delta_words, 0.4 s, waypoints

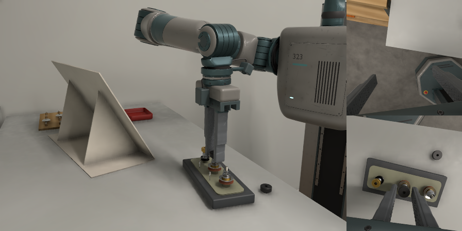R 94 282 702, 0 100 0, 34 0 -94, 34. L 403 164 467, 0 100 0, -62 0 78, 128. Base. Camera 361, 0 26 97, 100 1 0

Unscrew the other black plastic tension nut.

R right 0 cw 63 L up 1 away 1 tipaway 0 B500500500
